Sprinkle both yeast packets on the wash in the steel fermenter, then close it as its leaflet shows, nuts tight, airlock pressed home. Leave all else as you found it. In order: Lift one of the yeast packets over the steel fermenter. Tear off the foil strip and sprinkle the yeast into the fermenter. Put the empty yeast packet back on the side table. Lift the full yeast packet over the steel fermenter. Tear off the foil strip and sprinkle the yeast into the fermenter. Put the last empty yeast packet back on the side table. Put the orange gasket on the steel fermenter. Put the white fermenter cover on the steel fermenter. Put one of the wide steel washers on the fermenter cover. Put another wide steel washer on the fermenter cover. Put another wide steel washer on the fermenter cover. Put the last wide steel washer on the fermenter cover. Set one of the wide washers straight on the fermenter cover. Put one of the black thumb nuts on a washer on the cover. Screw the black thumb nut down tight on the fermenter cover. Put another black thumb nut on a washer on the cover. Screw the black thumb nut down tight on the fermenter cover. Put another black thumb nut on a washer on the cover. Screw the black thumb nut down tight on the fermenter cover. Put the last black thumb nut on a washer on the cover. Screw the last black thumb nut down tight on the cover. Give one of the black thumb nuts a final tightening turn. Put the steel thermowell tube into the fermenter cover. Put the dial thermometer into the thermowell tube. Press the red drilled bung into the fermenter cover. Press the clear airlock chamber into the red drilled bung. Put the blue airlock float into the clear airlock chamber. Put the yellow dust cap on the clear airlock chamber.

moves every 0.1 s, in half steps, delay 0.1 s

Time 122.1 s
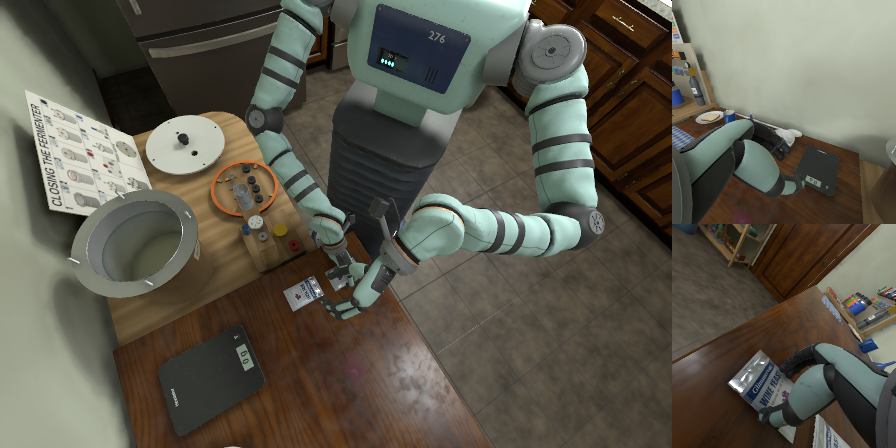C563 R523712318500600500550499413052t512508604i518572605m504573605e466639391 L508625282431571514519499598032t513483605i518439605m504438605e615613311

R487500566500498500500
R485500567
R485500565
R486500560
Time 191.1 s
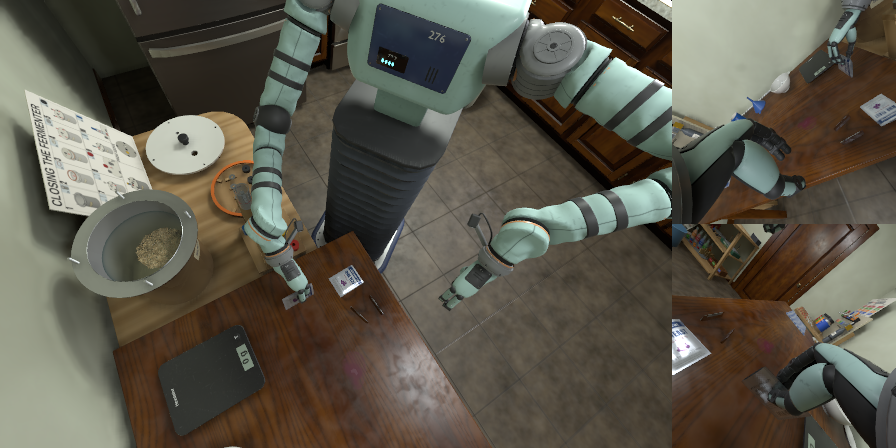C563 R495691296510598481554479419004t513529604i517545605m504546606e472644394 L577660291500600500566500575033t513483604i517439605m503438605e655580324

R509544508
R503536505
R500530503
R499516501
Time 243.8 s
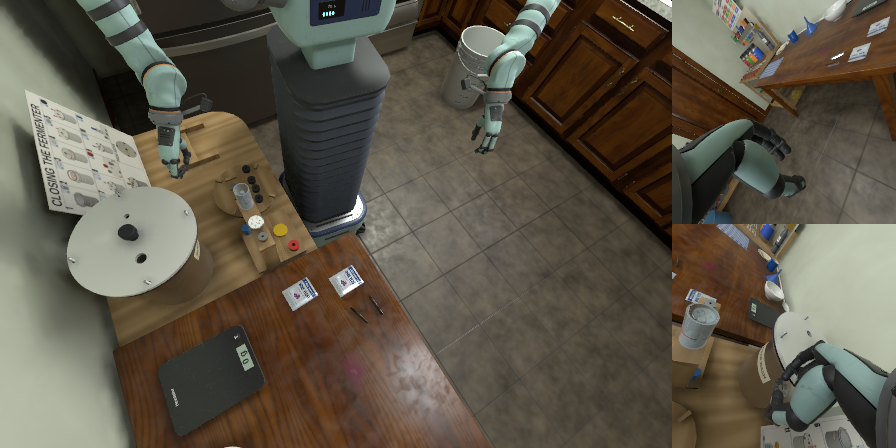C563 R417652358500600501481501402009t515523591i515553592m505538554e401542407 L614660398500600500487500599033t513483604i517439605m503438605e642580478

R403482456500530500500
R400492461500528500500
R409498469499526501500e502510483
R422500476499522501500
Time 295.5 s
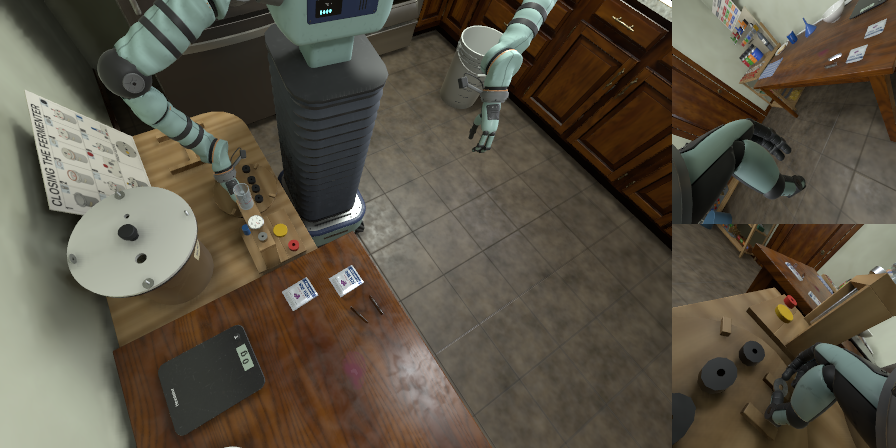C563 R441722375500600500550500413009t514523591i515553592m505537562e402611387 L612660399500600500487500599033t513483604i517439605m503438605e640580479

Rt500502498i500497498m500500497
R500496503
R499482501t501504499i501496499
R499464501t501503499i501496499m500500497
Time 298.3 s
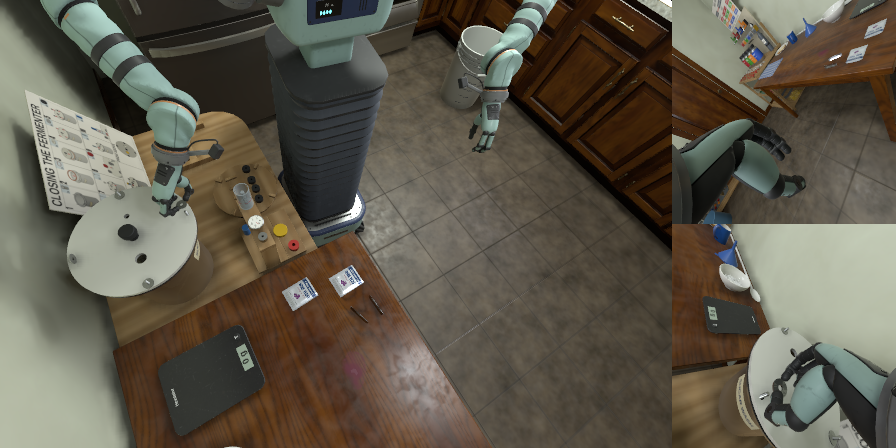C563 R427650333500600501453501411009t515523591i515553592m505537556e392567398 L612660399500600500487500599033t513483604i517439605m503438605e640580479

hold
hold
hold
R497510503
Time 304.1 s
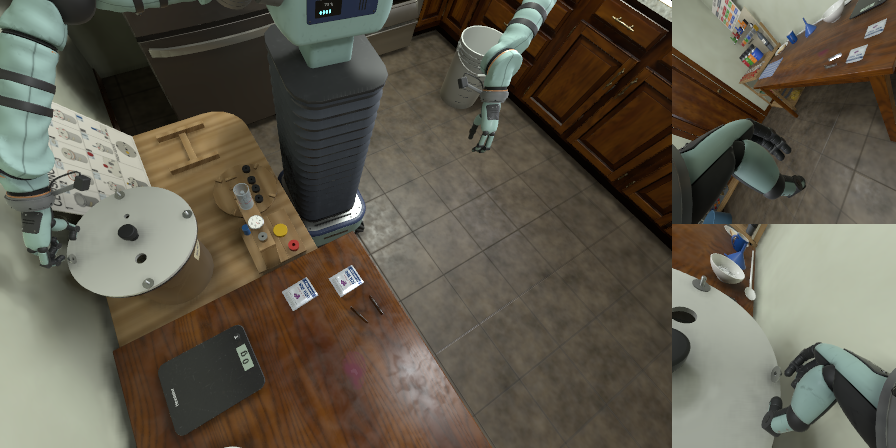C563 R374657308500600500487500401020t513517590i514561591m505536562e393577393 L612660399500600500487500599033t513483604i517439605m503438605e640580479

R510494507
R510496507
R507496507
R509496505
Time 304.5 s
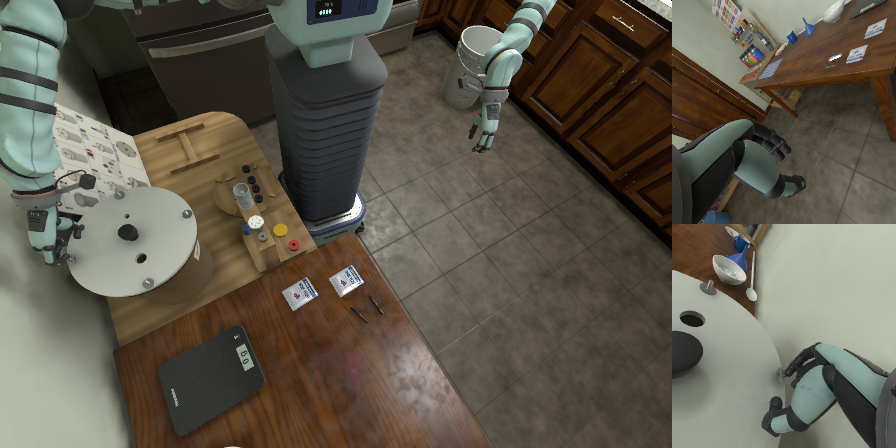C563 R376656309500600500487500401020t513517590i514561591m505536562e392576394 L612660399500600500487500599033t513483604i517439605m503438605e640580479

R509494505
R506486505
R506480503
R505480494
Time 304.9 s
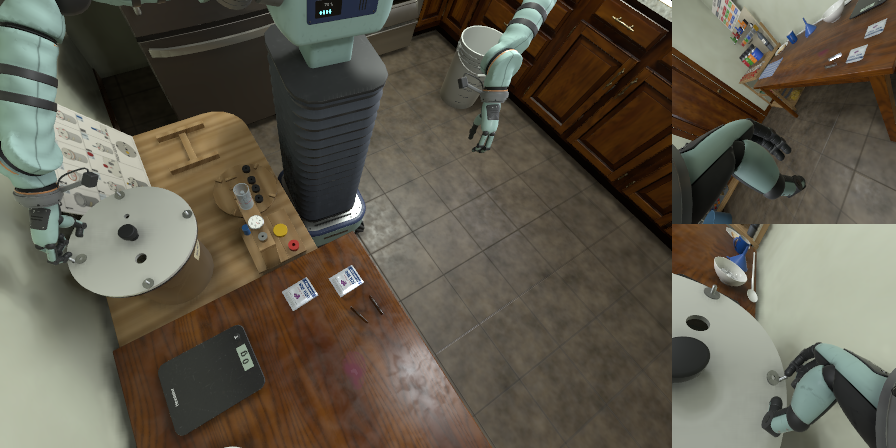C563 R377655310500600500486500401020t513517590i514561591m505536562e392574395 L612660399500600500487500599033t513483604i517439605m503438605e640580479

R505484486
R505488480
R507492480
R505494488
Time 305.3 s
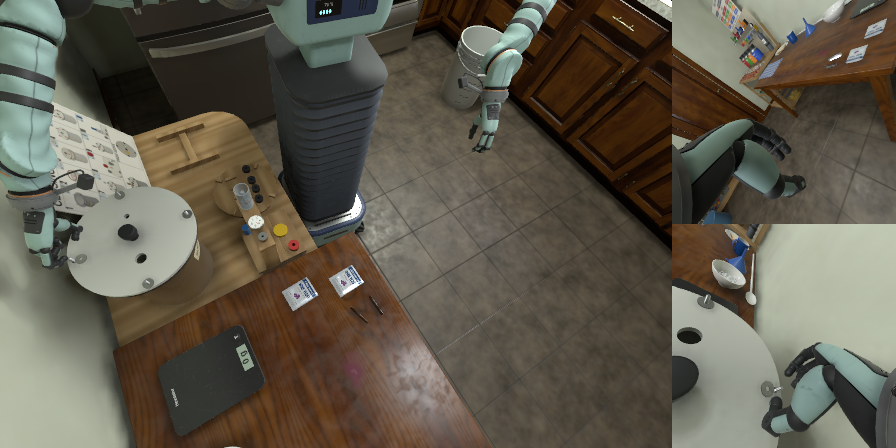C563 R378653305500600500487500401020t513517590i514561591m505536562e393575392 L612660399500600500487500599033t513483604i517439605m503438605e640580479

hold
hold
hold
hold
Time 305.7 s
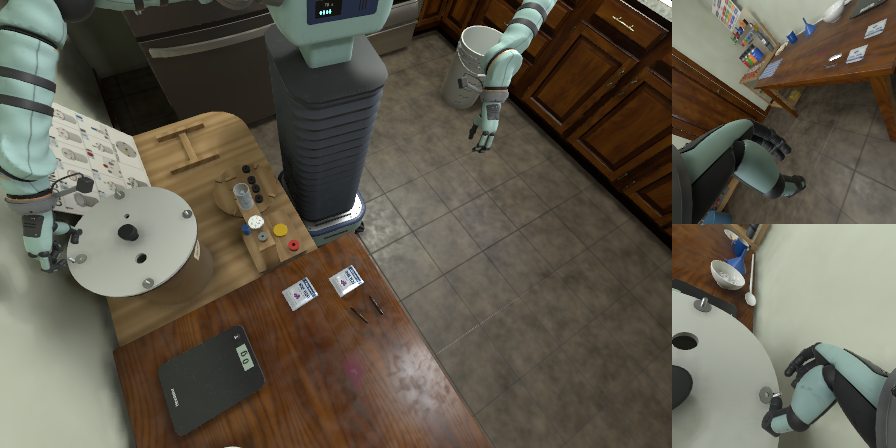C563 R378652305500600500487500401020t513517590i514561591m505536562e394575392 L612660399500600500487500599033t513483604i517439605m503438605e640580479

hold
hold
R499502501500494500500t500501500i500499500
R499508501500490500500t500504500i500496499m500500499
R497512500500488500500t500501500i500499500m500501500
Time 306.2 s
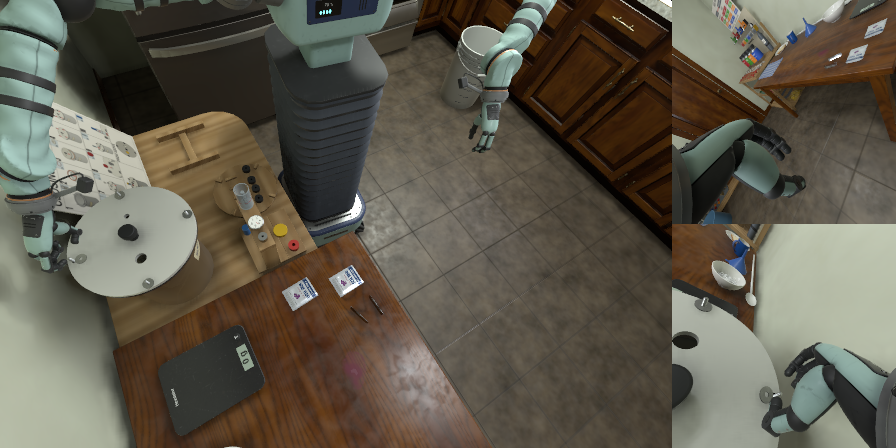C563 R378653305500600500489500401019t513517590i514561591m505536562e394577391 L612660399500600500487500599033t513483604i517439605m503438605e640580479

R496516502500488500500t501503499i501497499m500500499
R497522503500492500500t501500500i500501500m500500501
R499522501499496501500
R501522501t500499501i499502501
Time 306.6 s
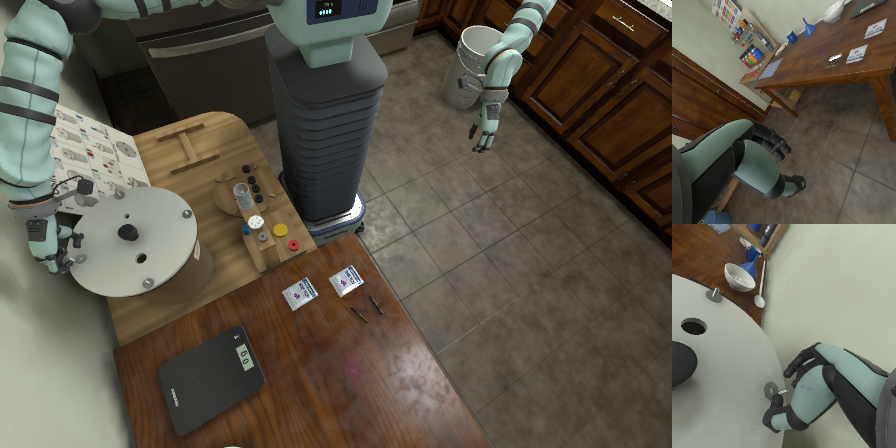C563 R378658305500600501497501400016t514519590i514559591m505536562e394582390 L612660399500600500487500599033t513483604i517439605m503438605e640580479

R500518503500498500500
hold
R502502504500500500500
hold
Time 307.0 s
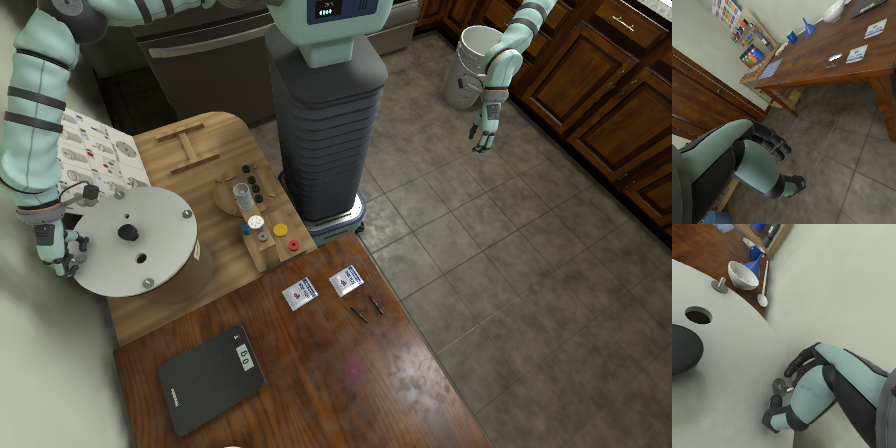C563 R378661304500600500498500400017t514519591i514560592m505537562e394584390 L612660399500600500487500599033t513483604i517439605m503438605e640580479

hold
Rt500503500i500497500
Rt501505500i501495500
hold
Rt500503500i500495500
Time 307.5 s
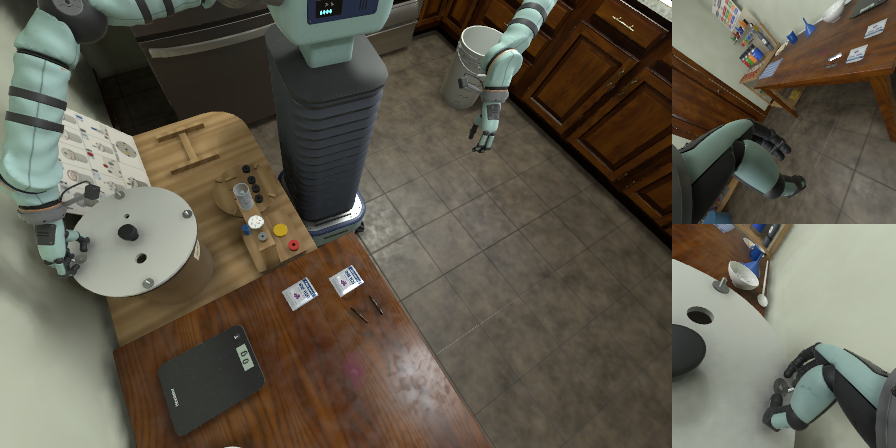C563 R378661305500600500498500400013t514522591i514557592m505536561e394584390 L612660399500600500487500599033t513483604i517439605m503438605e640580479

Ri501495500
Rt500501500i501495500
Rt500500499i500499500
Ri500498499m500500501
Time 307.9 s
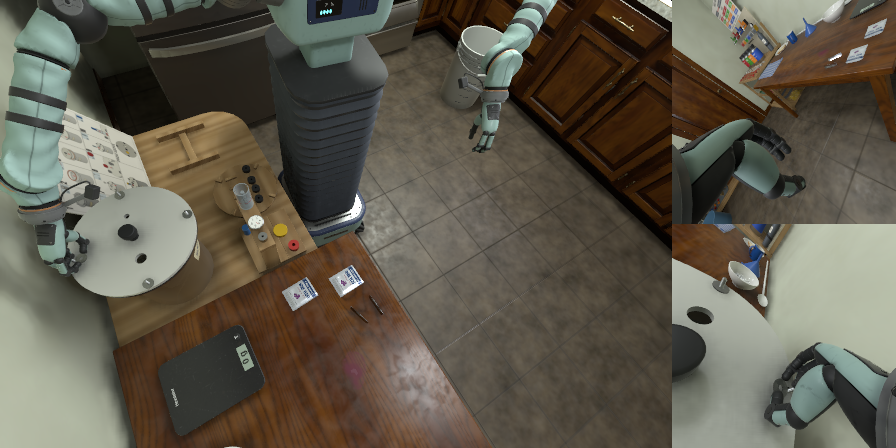C563 R378661305500600500498500400009t514523591i515553592m505536561e394584390 L612660399500600500487500599033t513483604i517439605m503438605e640580479

Rt500503498i500497498m500500498
R500494503
R502484504t500504499i500496499m500500497
R503474503t500503499i501496499m500500497
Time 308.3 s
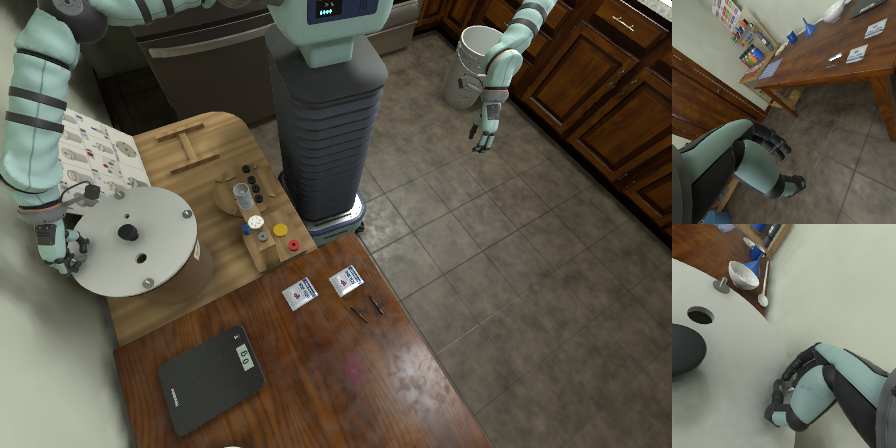C563 R378661305500600500498500400009t515523591i515553592m505537560e394583390 L612660399500600500487500599033t513483604i517439605m503438605e640580479

R502468504t500502499
R494462500m500500498
R489462498i500497499m500500499
R486466495
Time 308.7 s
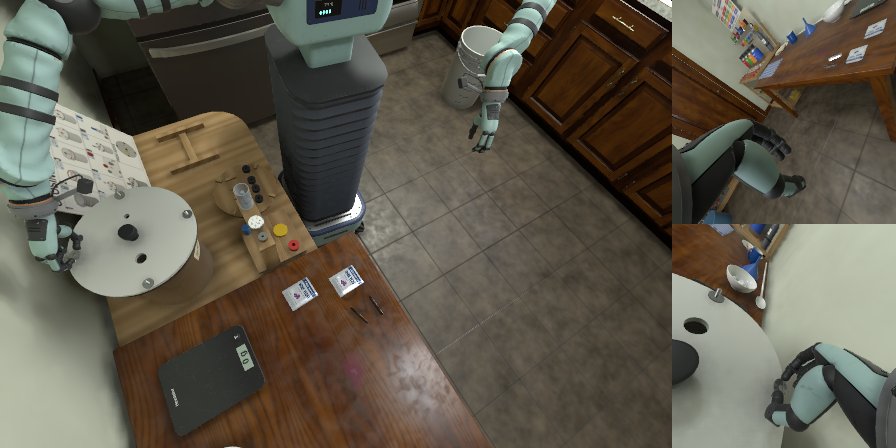C563 R377654304500600500498500400009t515523591i515553592m505537557e394579391 L612660399500600500487500599033t513483604i517439605m503438605e640580479

R484470494
R490482496
hold
R500496503
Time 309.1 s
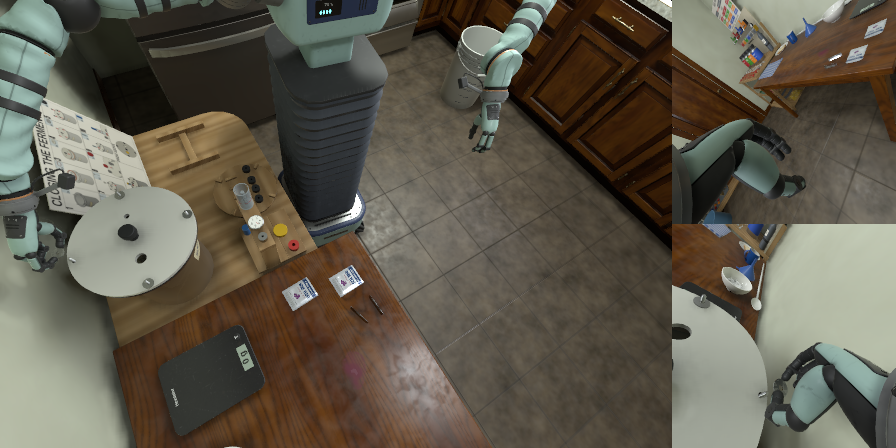C563 R374650303500600500498500400009t515523591i515553592m505537557e394579391 L612660399500600500487500599033t513483604i517439605m503438605e640580479

hold
hold
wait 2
R500508503
R503518503
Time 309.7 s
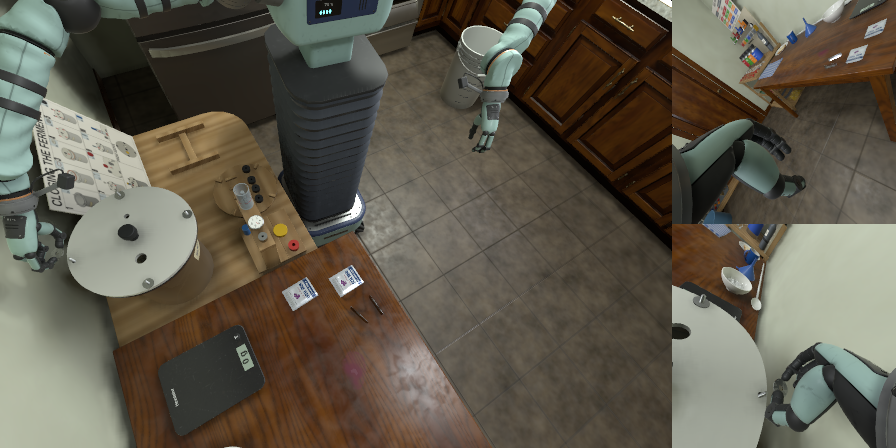C563 R374650303500600500498500400009t515523591i515553592m505537557e394579391 L612660399500600500487500599033t513483604i517439605m503438605e640580479

R503522503
R503520503
R500514503
R500510503
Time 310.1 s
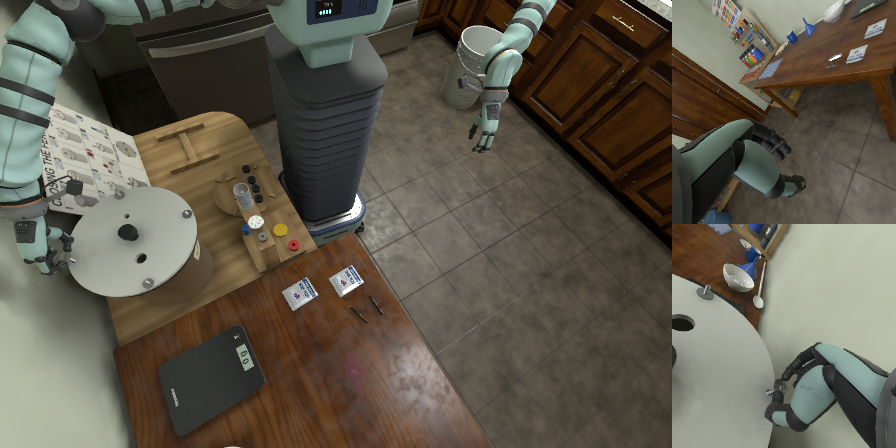C563 R375656303500600500498500400009t515523591i515553592m505537557e394582390 L612660399500600500487500599033t513483604i517439605m503438605e640580479

R500508503
R500504503
hold
hold
